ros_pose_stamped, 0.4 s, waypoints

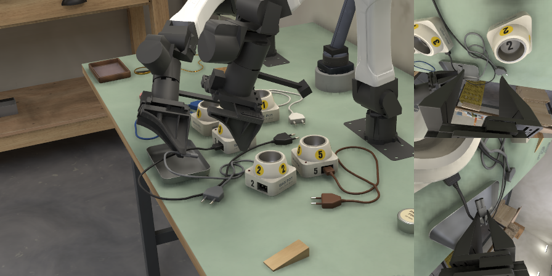R 473 222 833, 34 68 -65, -9 71 70, 17. L 384 331 896, 33 -19 -92, 23 96 -12, 75. Camera 801 1421 1470, -27 -85 -44, -94 34 -7
right_pose: {position: {x: 0.4729, y: 0.2216, z: 0.8325}, orientation: {x: 0.026, y: 0.908, z: 0.378, w: 0.179}}
right_gripper: {position: 0.0166}
left_pose: {position: {x: 0.3835, y: 0.3305, z: 0.8957}, orientation: {x: 0.106, y: 0.975, z: -0.080, w: 0.178}}
left_gripper: {position: 0.0749}

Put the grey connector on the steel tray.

right_pose: {position: {x: 0.4739, y: 0.2229, z: 0.8333}, orientation: {x: 0.025, y: 0.906, z: 0.381, w: 0.182}}
right_gripper: {position: 0.0066}
left_pose: {position: {x: 0.4040, y: 0.2886, z: 0.8997}, orientation: {x: 0.015, y: 0.990, z: -0.137, w: 0.002}}
left_gripper: {position: 0.0750}
